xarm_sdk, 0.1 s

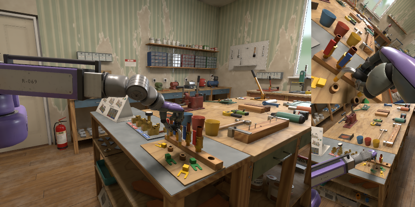R 604 -344 118, 26 -4 -97, 95 -14 26, 16, tips 15 31 121, 23 62 123, 7 62 122, -8 29 64, -17 31 56. Base. Camera 167 -767 323, 62 77 -18, 78 -63 0
arm.set_servo_cartesian([603.6, -344.0, 117.8, 164.9, -0.1, 81.4])
arm.set_gripper_position(147)
arm.move_thumb(15.2, 31.1, 121.4)
arm.move_index(23.3, 62.2, 122.6)
arm.move_middle(6.6, 62.3, 122.5)
arm.move_ring(-7.9, 28.8, 64.4)
arm.move_little(-17.0, 30.8, 56.4)
base.move(0.0, 0.0, 0.0)

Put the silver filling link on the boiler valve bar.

arm.set_servo_cartesian([613.6, -301.3, 157.9, 164.5, -0.5, 80.9])
arm.set_gripper_position(15)
arm.move_thumb(17.1, 48.2, 115.0)
arm.move_index(22.4, 52.7, 119.7)
arm.move_middle(5.9, 52.6, 118.5)
arm.move_ring(-8.6, 29.3, 63.1)
arm.move_little(-16.6, 30.8, 56.7)
base.move(-0.1, 0.0, 0.0)
